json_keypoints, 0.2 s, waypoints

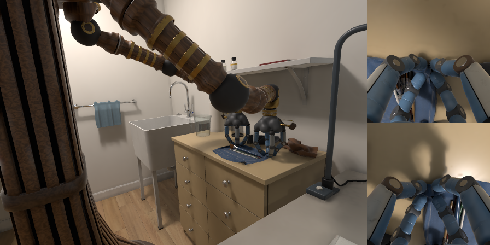R 756 -244 165, 1 0 -100, -70 71 0, 21, tips 0 -18 179, 21 0 178, 0 22 178, -18 -1 179. L 751 -45 165, 0 0 -100, 71 70 0, 18, tips 0 17 179, 18 0 179, 0 -21 179, -17 0 179. Base. Camera 0 -781 494, 48 86 -18, 86 -50 -7
{"right": {"points": [755.2, -243.9, 284.8, 770.2, -258.5, 164.9, 741.5, -229.6, 164.8], "thumb": [0.0, -18.3, 178.6], "index": [21.0, -0.2, 178.5], "middle": [0.1, 22.0, 178.2], "ring": [-17.8, -0.5, 178.6]}, "left": {"points": [751.0, -44.5, 285.2, 764.6, -31.4, 165.2, 737.4, -58.3, 165.3], "thumb": [0.0, 17.0, 178.7], "index": [17.9, 0.3, 178.9], "middle": [0.1, -20.7, 178.6], "ring": [-17.5, 0.1, 178.9]}, "base": [0.0, 0.0, 0.000]}

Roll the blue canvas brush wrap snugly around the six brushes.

{"right": {"points": [753.4, -241.9, 281.7, 765.4, -253.9, 161.7, 741.5, -229.8, 161.7], "thumb": [0.0, -14.3, 178.6], "index": [17.0, -0.2, 178.5], "middle": [0.1, 18.5, 178.2], "ring": [-14.5, 0.0, 178.6]}, "left": {"points": [749.3, -46.5, 283.1, 759.6, -36.4, 163.0, 738.6, -57.1, 163.1], "thumb": [0.0, 12.0, 178.7], "index": [13.0, 0.3, 178.9], "middle": [0.2, -16.3, 178.6], "ring": [-12.5, 0.2, 178.9]}, "base": [0.2, -0.1, 0.000]}
